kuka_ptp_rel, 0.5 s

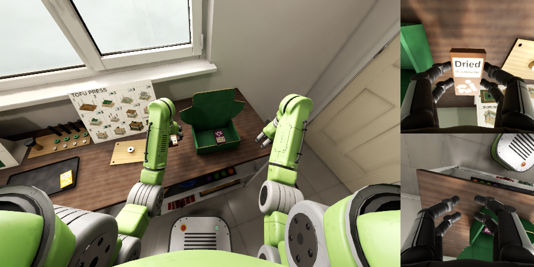R joints 19 -21 87 52 121 150 -21, 478 -320 139, 9 2 -100, -52 85 -3, 27, tips 18 -21 147, 18 21 147, -18 21 146, -18 -21 147. L joints -9 -9 56 79 110 154 45, 516 152 119, 20 5 -98, -24 97 1, 52, tips 19 34 146, 18 -34 146, -18 -34 146, -18 34 146. Torso joints 685. Base. Head 0 54. Camera 106 0 722, 59 0 -81, 0 -100 0

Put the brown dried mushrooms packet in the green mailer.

R: PTP_REL {A1 0.01, A2 -0.08, A3 0.05, A4 0.05, A5 -0.01, A6 0.02, A7 -0.02}
R: GRIP(26.7)
L: PTP_REL {A1 -14.55, A2 15.98, A3 -11.52, A4 -6.95, A5 -0.32, A6 -3.33, A7 14.86}
L: GRIP(36.9)
